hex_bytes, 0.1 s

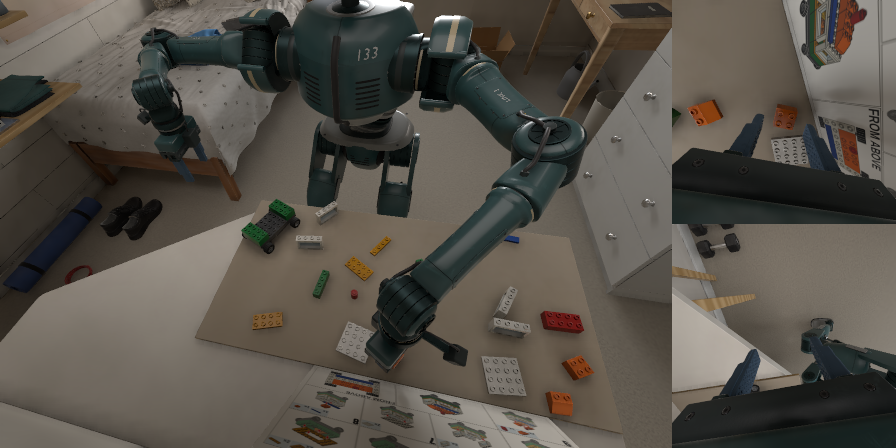R -412 522 614, 0 100 0, 18 0 98, 70. L 63 596 161, 0 100 0, -71 0 -71, 56. Base. Camera 653, -6 79 61, 100 7 0

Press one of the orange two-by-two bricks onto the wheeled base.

8008008008008008005D18017FF8288008008007E9800800800
